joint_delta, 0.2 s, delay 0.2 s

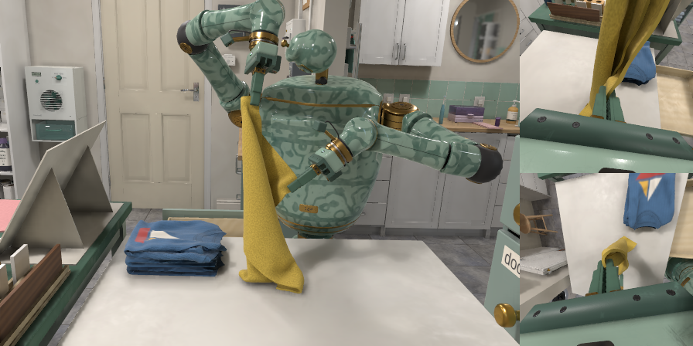R joints 148 22 -102 92 149 -107 159, 490 -77 1232, 36 0 -93, -79 -53 -31, 3. L joints 86 44 -73 128 82 -62 33, 470 20 1034, 39 -69 -61, -91 -39 -14, 3. Torso joints 276. Base. Camera 1472 258 1346, -92 -29 -26, -31 95 3

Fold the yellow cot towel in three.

R507483501471516488496497 L577534510484642445443497 B500500500
